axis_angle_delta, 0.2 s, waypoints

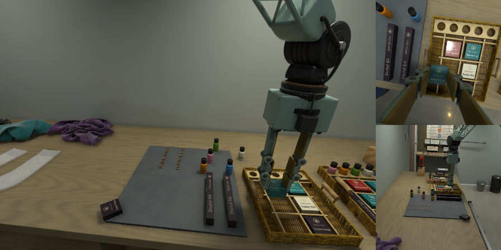R 443 -776 112, -1 3 -100, 5 -100 -3, 45. Base. Camera 7 -571 442, 92 9 -39, 10 -99 2

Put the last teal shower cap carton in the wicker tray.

position: 0.6 -3.1 -3.0; rotation: -0.92 -0.34 0.18 1.7; gripper: 3.9
base: 0.0 0.0 0.0
